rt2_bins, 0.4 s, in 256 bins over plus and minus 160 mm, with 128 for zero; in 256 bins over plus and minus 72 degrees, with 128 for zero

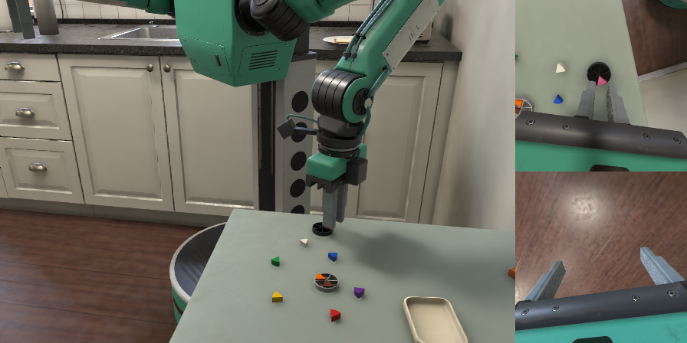R 576 37 302, 0 0 -100, 0 100 0, 110. L 251 637 30, 0 0 -100, -96 -27 0, 17. Camera 727 1115 418, -51 -75 -41, -83 56 -1

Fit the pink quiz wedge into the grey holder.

0 128 128 128 128 128 128 0 128 128 123 129 128 128 215
